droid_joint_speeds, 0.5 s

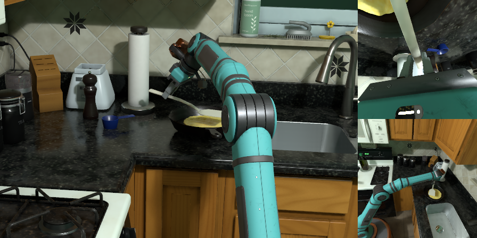R joints 77 26 62 29 71 -58, 375 -880 124, 53 -24 -82, 40 92 -1, 23. Camera 233 885 626, 5 -95 -32, -100 -7 3

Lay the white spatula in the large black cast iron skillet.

[0.00, 0.01, 0.10, 0.01, -0.08, -0.07, 1.00]
